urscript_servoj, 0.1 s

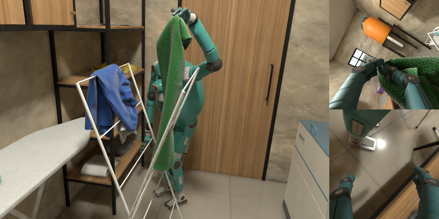R joints 3 32 -64 47 19 7 38, 95 -286 372, 25 29 -92, 94 17 31, 126, tips 0 -75 146, 12 74 147, -12 74 147. L joints 108 102 -42 83 49 -70 58, 462 630 1555, 82 57 0, 26 -37 -89, 0, tips 0 3 143, 12 -8 149, -12 -17 144. Torso joints 473. Camera 1199 1683 1522, -52 -80 -31, -84 54 3
servoj([0.0495, 0.5531, -1.1192, 0.8199, 0.3310, 0.1177, 0.6709]) # right
rq_move(0) # right
set_thumb([0.000, -0.075, 0.146]) # right
set_index([0.012, 0.074, 0.147]) # right
set_middle([-0.012, 0.074, 0.147]) # right
servoj([1.8909, 1.7773, -0.7259, 1.4404, 0.8523, -1.2220, 1.0140]) # left
rq_move(255) # left
set_thumb([0.000, 0.003, 0.143]) # left
set_index([0.012, -0.008, 0.149]) # left
set_middle([-0.012, -0.017, 0.144]) # left
set_torso([0.473])

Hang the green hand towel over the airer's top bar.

servoj([1.8563, 1.8338, -0.7319, 1.4486, 0.8799, -1.2366, 1.0204]) # left
set_thumb([0.000, -0.023, 0.125]) # left
set_index([0.012, 0.025, 0.130]) # left
set_middle([-0.012, -0.007, 0.139]) # left
